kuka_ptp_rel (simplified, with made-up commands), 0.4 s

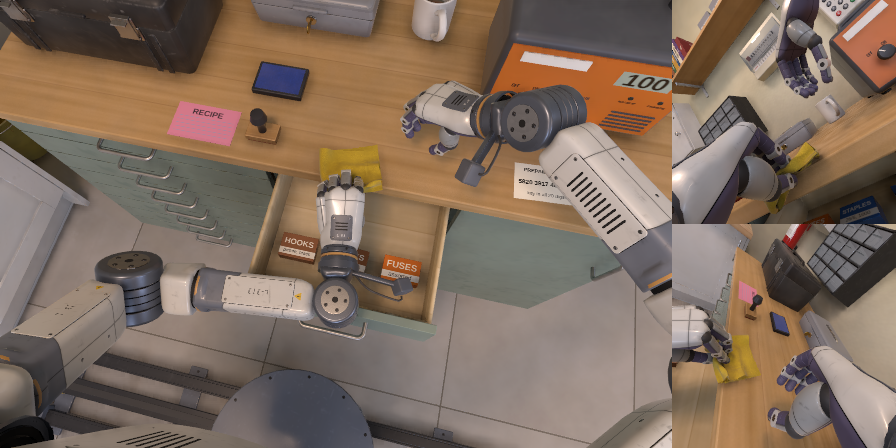R joints 85 49 -91 89 107 -43 -30, 614 -152 258, 8 13 -99, 48 86 15, 30, tips 15 24 125, 21 69 125, 4 69 126, -13 70 121, -28 72 109. L joints 38 6 -84 93 -52 -93 89, 549 -50 173, 79 14 -60, -59 -10 -80, 0, tips 16 -36 126, 23 -51 126, 4 -51 126, -13 -47 122, -28 -49 109. Torso joints 662. Base. Camera 225 -125 890, 32 11 -94, 23 -97 -4

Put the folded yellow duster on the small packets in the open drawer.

R: PTP_REL {A1 0.67, A2 1.87, A3 0.08, A4 0.99, A5 -0.99, A6 -0.77, A7 1.87}
R: GRIP(30.6)
L: GRIP(0.0)
